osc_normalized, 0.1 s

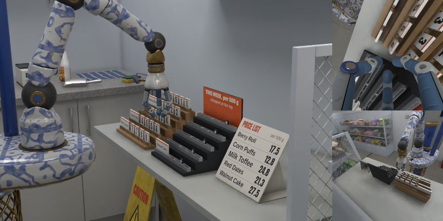R 462 67 134, 2 0 -100, 96 27 2, 21, tips 0 -19 147, 16 9 146, -16 9 146. Base. Camera 193 -1664 571, 16 96 -24, 98 -17 -2

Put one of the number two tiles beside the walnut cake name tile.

[0.004, 0.138, 0.038, 0.002, -0.013, -0.002, 0.70, 0.000, 0.000, 0.000, 0.000, 0.000, 0.000, 0.000, 0.000, 0.000, 0.000, 0.000, 0.000]
